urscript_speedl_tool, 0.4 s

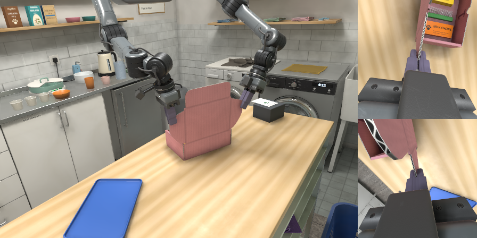R -46 370 834, 12 99 10, 45 4 -89, 2. L 244 388 993, -45 87 -21, -47 -3 88, 6. Base. Camera 559, -2 40 92, 100 6 0

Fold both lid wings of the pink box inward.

speedl(in_tool([0.002, -0.029, 0.001, -0.12, 0.01, 0.55]), a=5) # right
rq_move(255) # right
speedl(in_tool([0.004, 0.037, 0.002, 0.30, 0.00, -0.50]), a=5) # left
rq_move(255) # left
set_base([0.000, 0.000, 0.000])
